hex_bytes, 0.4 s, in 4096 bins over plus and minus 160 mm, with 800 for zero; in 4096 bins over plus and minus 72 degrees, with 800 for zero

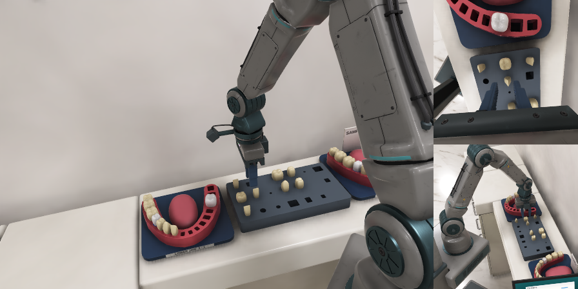R 33 519 674, 0 100 1, -15 -1 99, 29. Base. Camera 627, -6 52 85, 99 11 0

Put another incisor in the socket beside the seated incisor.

7858238218038097CBBC6800800800
